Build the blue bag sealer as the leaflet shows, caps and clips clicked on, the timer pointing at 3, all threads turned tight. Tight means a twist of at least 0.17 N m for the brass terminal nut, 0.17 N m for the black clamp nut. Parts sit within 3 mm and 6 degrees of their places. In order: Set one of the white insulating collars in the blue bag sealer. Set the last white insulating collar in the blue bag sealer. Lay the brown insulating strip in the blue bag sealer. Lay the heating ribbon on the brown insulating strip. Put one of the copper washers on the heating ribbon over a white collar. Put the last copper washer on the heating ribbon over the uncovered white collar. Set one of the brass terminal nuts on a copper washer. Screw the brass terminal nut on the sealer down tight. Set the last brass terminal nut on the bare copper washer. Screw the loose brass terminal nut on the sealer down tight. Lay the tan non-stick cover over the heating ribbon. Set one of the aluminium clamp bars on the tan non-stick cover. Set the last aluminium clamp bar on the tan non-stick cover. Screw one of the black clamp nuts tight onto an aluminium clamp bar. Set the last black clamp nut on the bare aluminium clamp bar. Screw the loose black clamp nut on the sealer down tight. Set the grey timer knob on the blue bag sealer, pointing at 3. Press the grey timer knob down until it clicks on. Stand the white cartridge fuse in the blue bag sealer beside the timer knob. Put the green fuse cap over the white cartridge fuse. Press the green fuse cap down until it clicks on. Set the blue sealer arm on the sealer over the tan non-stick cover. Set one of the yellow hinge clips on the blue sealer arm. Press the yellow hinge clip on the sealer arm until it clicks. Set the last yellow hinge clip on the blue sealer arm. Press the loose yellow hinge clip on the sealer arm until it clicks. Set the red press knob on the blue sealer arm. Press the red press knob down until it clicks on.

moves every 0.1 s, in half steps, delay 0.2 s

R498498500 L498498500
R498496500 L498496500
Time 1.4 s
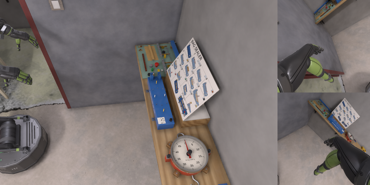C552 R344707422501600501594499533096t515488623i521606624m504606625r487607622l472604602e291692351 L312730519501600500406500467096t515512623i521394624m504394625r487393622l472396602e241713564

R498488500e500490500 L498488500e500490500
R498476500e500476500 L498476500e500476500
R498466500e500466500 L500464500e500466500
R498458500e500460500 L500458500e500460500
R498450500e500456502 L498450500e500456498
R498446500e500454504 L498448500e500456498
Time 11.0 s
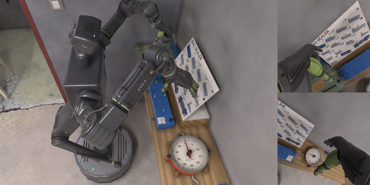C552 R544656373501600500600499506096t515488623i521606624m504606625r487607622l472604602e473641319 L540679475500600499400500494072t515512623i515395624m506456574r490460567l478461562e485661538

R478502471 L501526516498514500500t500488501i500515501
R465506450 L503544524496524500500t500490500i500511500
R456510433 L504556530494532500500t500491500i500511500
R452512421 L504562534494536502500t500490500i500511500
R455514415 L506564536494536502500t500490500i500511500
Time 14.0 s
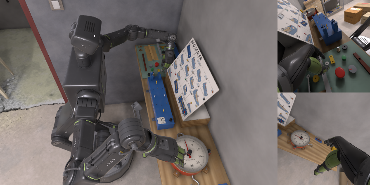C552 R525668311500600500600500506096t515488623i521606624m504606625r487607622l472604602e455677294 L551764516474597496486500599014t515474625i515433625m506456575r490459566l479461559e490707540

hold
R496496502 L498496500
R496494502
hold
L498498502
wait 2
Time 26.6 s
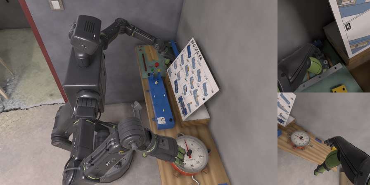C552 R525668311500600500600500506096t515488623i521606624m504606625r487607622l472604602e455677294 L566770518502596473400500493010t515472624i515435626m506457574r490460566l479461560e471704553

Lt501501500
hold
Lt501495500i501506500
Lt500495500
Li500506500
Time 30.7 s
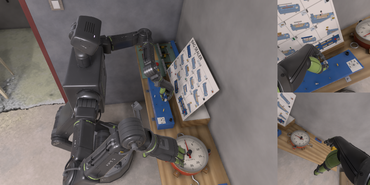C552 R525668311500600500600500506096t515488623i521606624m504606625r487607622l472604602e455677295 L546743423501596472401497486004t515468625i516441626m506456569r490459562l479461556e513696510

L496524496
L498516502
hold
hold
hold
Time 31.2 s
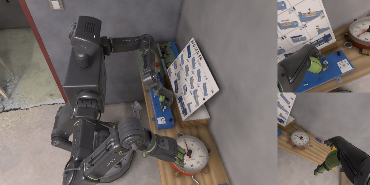C552 R525668311500600500600500506096t515488623i521606624m504606625r487607622l472604602e455677295 L546748416500596472401496486004t515468625i516441626m506456569r490459562l479461556e515700503

L494500502
L492504504
L492506504
L494506504
hold
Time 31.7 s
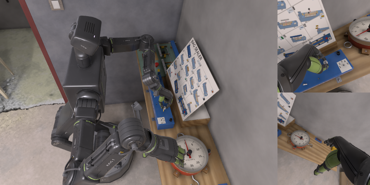C552 R525668311500600500600500506096t515488623i521606624m504606625r487607622l472604602e455677295 L545749416501596472401496486004t515468625i516441626m506456569r490459562l479461556e515700503

L498500502
hold
hold
L498500502
L498506502
L500512502e500504498
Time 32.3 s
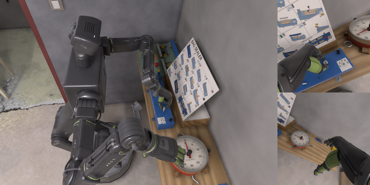C552 R525668311500600500600500506096t515488623i521606624m504606625r487607622l472604602e455677295 L545750416500596472401496486004t515468625i516441626m506456569r490459562l479461556e515701503

L500516502e500504496
L498520500e500508496
L496524500
L498520502
L498512504
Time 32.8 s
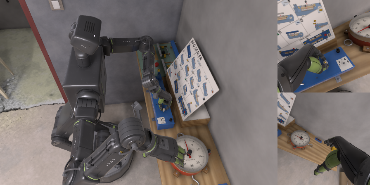C552 R525668311500600500600500506096t515488623i521606624m504606625r487607622l472604602e455677294 L545754416500596472401496486004t515468625i516441626m506456569r490459562l479461556e515702503

hold
L498500502
hold
hold
Lt501497499
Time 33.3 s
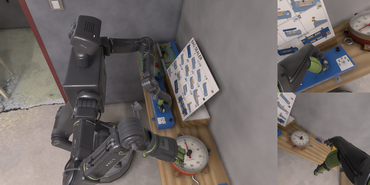C552 R525668311500600500600500506096t515488623i521606624m504606625r487607622l472604602e455677294 L545757416501596472401496486004t515468625i516441625m506456569r490459562l479461556e514704503

Lt500499500i500501500
Lt500501500i500499500
Lt500503500i500496500
Lt500505500i499494500
hold
L498498502t500502500
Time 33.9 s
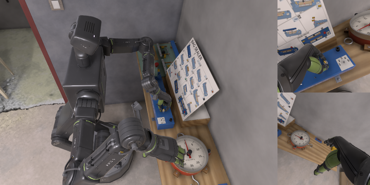C552 R525668311500600500600500506096t515488623i521606624m504606625r487607622l472604602e455677294 L545757416501596472401496486006t515470625i516441625m506456569r490459562l479461556e514704503

Li499496501
Li499496501
Li499496501
Li499496500
Li499496500
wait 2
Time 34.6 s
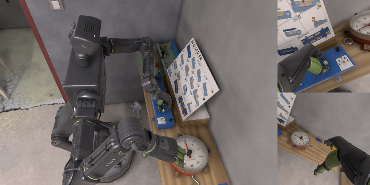C552 R525668311500600500600500506096t515488623i521606624m504606625r487607622l472604602e455677294 L545757416501596472401496486012t515473625i515436625m506456569r490459562l479461556e514704503

hold
L498486502
L498470502
L498452506m500500502r500500501l500500501
L495444518502498500500t500499500i500501500r500500502l500500502
L487456545506498500500m500500502r500501503e492468534
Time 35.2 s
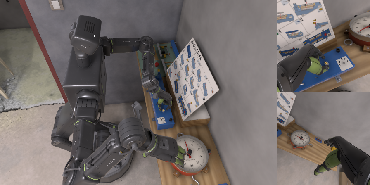C552 R525668311500600500600500506096t515488623i521606624m504606625r487607622l472604602e455677294 L545751416501596472401496486013t515473625i515433626m506456569r490459562l479461556e515702503

L480476575508500500500m500500502r500501503l500500502e481472559
L477488595510500503500m500500502e472476571
L474490605514500503500i500501500m500500502l500500501
L472488607514500501500m500500502
L474488605514500501500
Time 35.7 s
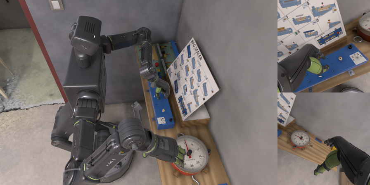C552 R525668311500600500600500506096t515488623i521606624m504606625r487607622l472604602e455677295 L540745437500598481401497485012t515472625i515434626m506456573r491460565l479461559e508695519

L474490605514500503500e444482573
Re498500498 L474490605514500503500e434480574
L474490605512500501500e426484572
L472492607514500503500
L472490607514500503500
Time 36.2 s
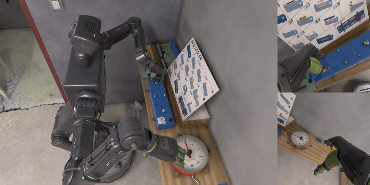C552 R525668311500600500600500506096t515488623i521606624m504606625r487607622l472604602e455676294 L534743463499600492401498484011t515472625i515434626m506457574r491460566l479461559e495691537

L472496607514498501500
L472506605514498501500
L474514605514500503500
L474524603514500503500
L474534601514500501500
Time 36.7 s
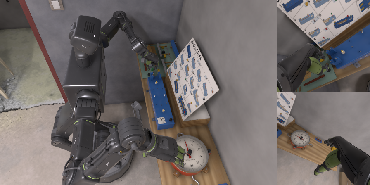C552 R525668311500600500600500506096t515488623i521606624m504606625r487607622l472604602e455677295 L527743492498600504401499483011t515472625i515434626m506457574r491460566l479461559e471691554

L475542597514500501500
L477550593514500501500
L477554591512498501500
L477554589512498503500
L480548575512500503500
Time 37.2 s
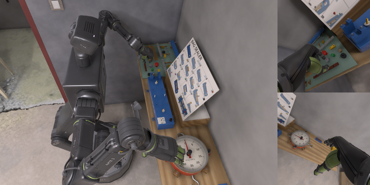C552 R525667311500600500600499506096t515488623i521606624m504606625r487607622l472604602e455677295 L521754519497598517401500483011t515472625i515434626m506457574r491460566l479461559e445695560

L487540555510500501500
L492534532
L497528512
L500516502
hold
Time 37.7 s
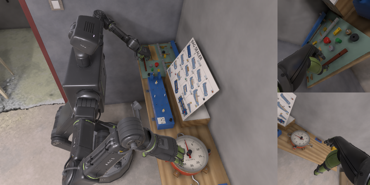C552 R525667311501600500600499506096t515488623i521606624m504606625r487607622l472604602e455677295 L517766535495597524402500482011t515472625i515434626m506457574r491460566l479461559e435695560

hold
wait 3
L502498498
hold
hold
hold
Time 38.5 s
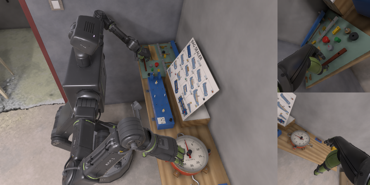C552 R525667311501600500600499506096t515488623i521606624m504606625r487607622l472604602e455677295 L517767535495597524402500482011t515472625i515434626m506457574r491460566l479461559e435695560

L500508502500502498500
L500516502
L500516502
L500514500
hold
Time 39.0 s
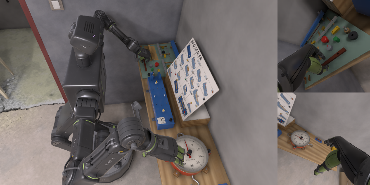C552 R525667311501600500600499506096t515488623i521606624m504606625r487607622l472604602e455677295 L517769535497597525401501483011t515472625i515434626m506457574r491460566l479461559e436695560

hold
L498502502
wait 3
L498504502t501499499
hold
L498504504500500500500
hold
Lt500501501
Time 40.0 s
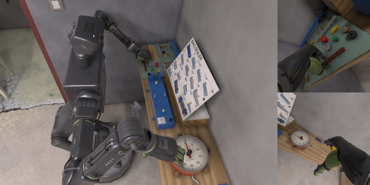C552 R525668311501600500600499506096t515488623i521606624m504606625r487607622l472604602e455677295 L518770535497597525401501483010t515471624i515435626m506457574r491460566l479461559e436695560

Lt500497501i501506500
hold
Lt500496500i501506500
Lt500494500i501507500
L500504504i501506500
Lt500495500i501507500
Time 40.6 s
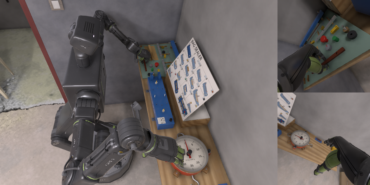C552 R525668311501600500600499506096t515488623i521606624m504606625r487607622l472604602e455677295 L517770535497597525401501483005t515469625i516440626m506456574r491460566l479461559e436695560

Lt500497499i501505498
Lt500491497i501510496m500500499r499500499l500500499
Lt501486495i502514494m500500497r500500497l500500497
Lt502485495i503516494l501500497
Lt502485495m500500497r500500497
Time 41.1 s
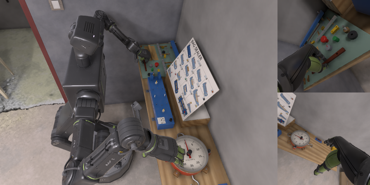C552 R525668311501600500600499506096t515488623i521606624m504606625r487607622l472604602e455677295 L518770535497597525401502483001t515466625i516443626m506456574r490460565l479461559e436695560

Lm500500497r500500497l501499498
Li502516494m500500497l500500498
Lm500500497r500500497l500500498
Lm500500497r500500497l500500498
L498502502
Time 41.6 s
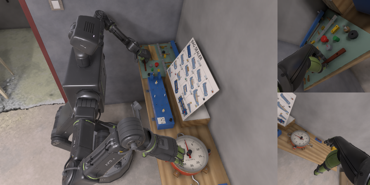C552 R525667311501600500600499506096t515488623i521606624m504606625r487607622l472604602e455677295 L518770535498597525401502483000t515465624i517443626m506456569r490460561l479460555e436695560

L498494502m500500497r500499498l500499498
L496480502
L498454500t502487496i503514495m500500497
L500432496t501492497i501509497m500499498r499499499l500499499
L505420484t501493498i501508498m500499499r499498499
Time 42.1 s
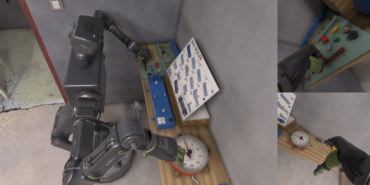C552 R525667311500600500600500506096t515488623i521606624m504606625r487607622l472604602e455677295 L517769535497597525401501483000t515465624i516443626m507456565r491459557l479459552e435695560

L512418467m500500501r499498500l500499500
L521430441500498500500l500500501
L528446419t501491498i501509497e590498501
Re500500500 L533456410t501492498i501508497e613490492
L533460406t501490497i501509497e619484483
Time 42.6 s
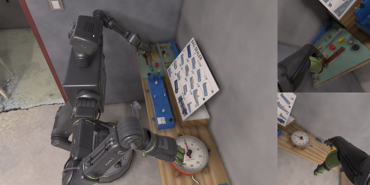C552 R525667311501600500600499506096t515488623i521606624m504606625r487607622l472604602e455677294 L520748525497597525402501482001t515466624i516443626m507456564r490457557l478458552e443694560

L531464406500498500500t502489496i502510496m500499499r500500499l501500499e624480469
L527472401t502487496i502512496
L528480399500498500500t501486496i502513495
L526488397t501491497i501509497m500500499
L524496397t500493498i501507498
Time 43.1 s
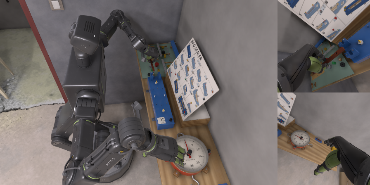C552 R525668311500600500600500506096t515488623i521606624m504606625r487607622l472604602e455677294 L528739502497597525402501482001t516465624i516444626m507455564r490457557l478458551e470690554

L522504397500498500500t501493498m500501500e603494412
L520508397t501492498m500501501r500500501l500500501e591490409
L518512397i501509497e580478400
L518514399i501508498m500500501e568462394
L519512401t501491497i502509497e556470395
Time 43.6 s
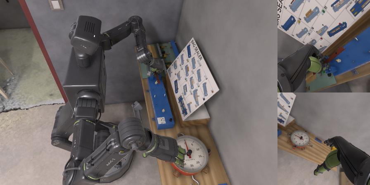C552 R525668311500600500600500506096t515488623i521606624m504606625r487607622l472604602e455677295 L535739470496597525402501480001t515466625i516443626m507456564r490458557l478458552e504686526

L517512403498498500500t501489497i502510497r500500499e544478398
L515514413t501491497i502509497m500500499l500500499e533484404
L511524439i501508497e522498429
L506534466t501490497i501510496e514518459
L501538490t501491498i501508497
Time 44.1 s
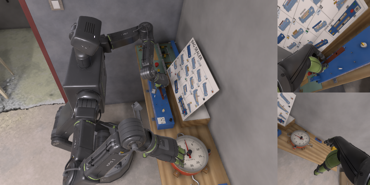C552 R525668311500600500600500506096t515488623i521606624m504606625r487607622l472604602e455677295 L540743446495597525402500479001t515465624i517443626m507456564r490458557l478458552e514680504

L498530500t501492498i501507498m500500501l501500501
L498518502r500500501
hold
Lm500500501
hold
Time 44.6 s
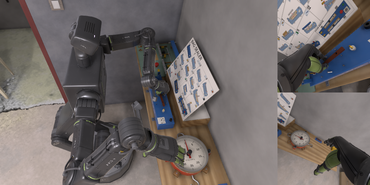C552 R525668311500600500600500506096t515488623i521606624m504606625r487607622l472604602e455676295 L541752441495597524402500479001t515466625i516443626m507456564r490458557l478458552e516685499

hold
hold
L496496504
L496496506
hold
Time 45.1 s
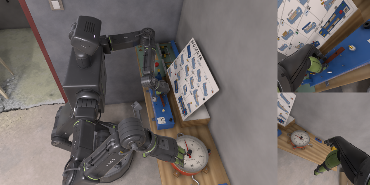C552 R525668311500600500600500506096t515488623i521606624m504606625r487607622l472604602e455677295 L541752441495597524402500479001t515466625i516443626m507456565r490458558l478458552e516685499

L498498502
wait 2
L498500502502502502500
L498502500504504506500
L500504498507504510500
L500504498507506510500
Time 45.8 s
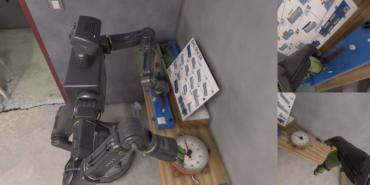C552 R525668311500600500600500506096t515488623i521606624m504606625r487607622l472604602e455677295 L541752441494597525402499480001t515466625i516443626m507456565r490458558l478458552e516685498

L500506500506504508500
L500508502
hold
L498500502
hold
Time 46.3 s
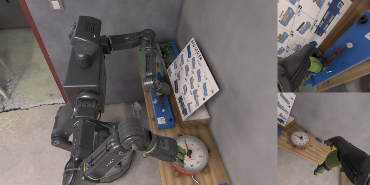C552 R525668311500600500600500506096t515488623i521606624m504606625r487607622l472604602e455677295 L541754441488595530402493482001t515466625i516443626m507456565r490458558l478458552e516686496

hold
hold
hold
L496498500
hold
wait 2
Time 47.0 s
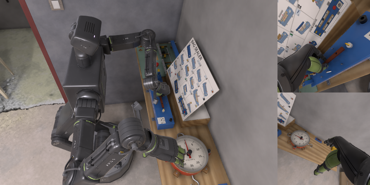C552 R525668311500600500600500506096t515488623i521606624m504606625r487607622l472604602e455677295 L541754441488595530402493483001t515466625i516443626m507456565r490458558l478458552e517686496

L500498502500502502500
L500498504
hold
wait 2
L498502502
L498506502
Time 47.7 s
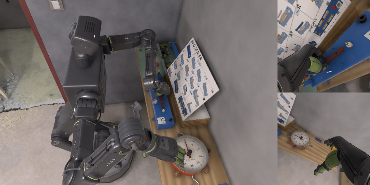C552 R525668311500600500600500506096t515488623i521606624m504606625r487607622l472604602e455677295 L541754441488594530402492483001t515466625i516443626m507456565r490458558l478458552e516686497

L498510502
L498508500
L498504500
L498500502
hold
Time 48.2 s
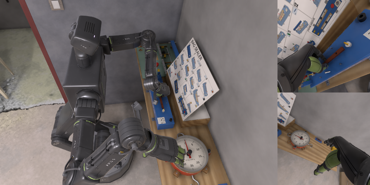C552 R525668311500600500600500506096t515488623i521606624m504606625r487607622l472604602e455677295 L541756441488595530402492483001t515466625i516443626m507456565r490458558l478458552e517688496

hold
Lt501496499i501504499
Lt499500500i500501500
Lt500502500i500498500
Lt500504500i499496500
